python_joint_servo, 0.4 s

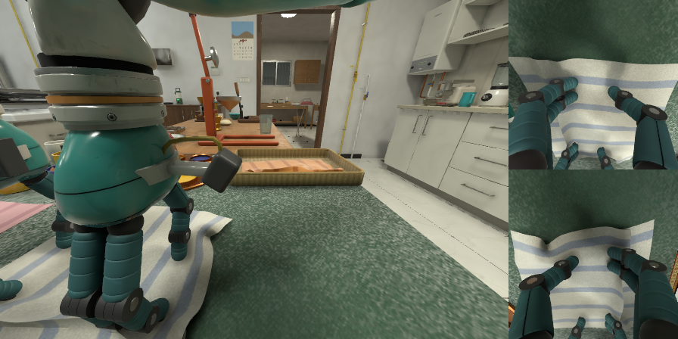R joints 117 21 -88 110 87 -77 -60, 311 91 17, 0 0 -100, -100 10 0, 40, tips 0 -30 145, 12 28 146, -12 28 146. L joints 125 86 -120 142 -100 59 75, 330 244 17, -1 -1 -100, 100 -9 -1, 42, tips 0 30 146, 12 -29 146, -12 -30 146. Torso joints 395. Base. Head 0 22. Camera 189 0 178, 93 0 -37, 0 -100 0
right.servo_j([2.041, 0.368, -1.544, 1.924, 1.516, -1.336, -1.049])
right.gripper.move(0.040)
right.move_thumb(0.000, -0.030, 0.145)
right.move_index(0.012, 0.028, 0.146)
right.move_middle(-0.012, 0.028, 0.146)
left.servo_j([2.187, 1.496, -2.101, 2.476, -1.745, 1.024, 1.301])
left.gripper.move(0.042)
left.move_thumb(0.000, 0.030, 0.146)
left.move_index(0.012, -0.029, 0.146)
left.move_middle(-0.012, -0.030, 0.146)
torso.move(0.395)
base.move(0.000, 0.000, 0.000)
head.move(-0.002, 0.385)

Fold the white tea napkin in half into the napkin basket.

right.servo_j([2.039, 0.366, -1.550, 1.921, 1.508, -1.335, -1.048])
right.gripper.move(0.018)
right.move_thumb(0.000, -0.018, 0.145)
right.move_index(0.012, 0.017, 0.146)
right.move_middle(-0.012, 0.017, 0.146)
left.servo_j([2.182, 1.495, -2.103, 2.471, -1.752, 1.018, 1.300])
left.gripper.move(0.020)
left.move_thumb(0.000, 0.018, 0.145)
left.move_index(0.012, -0.018, 0.146)
left.move_middle(-0.012, -0.018, 0.146)
head.move(0.000, 0.383)
